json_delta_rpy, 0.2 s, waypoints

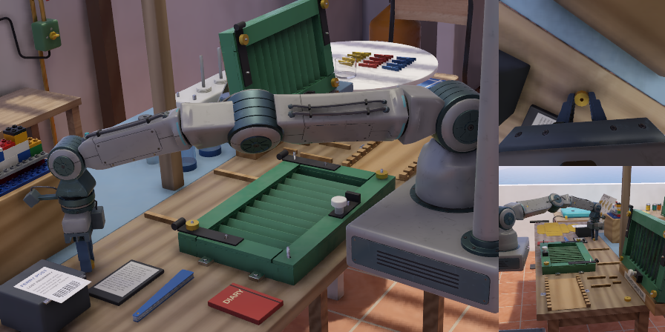R 608 472 797, 0 0 -100, 65 -76 0, 24. Base. Camera -571 1359 1608, 59 -70 -40, -78 -62 -6

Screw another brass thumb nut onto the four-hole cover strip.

{"arm": {"position": {"x": -0.1, "y": 0.3, "z": -0.2}, "grip": 0.00}, "base": {"forward": 0.1, "left": 0.0, "turn_left": 0.0}}
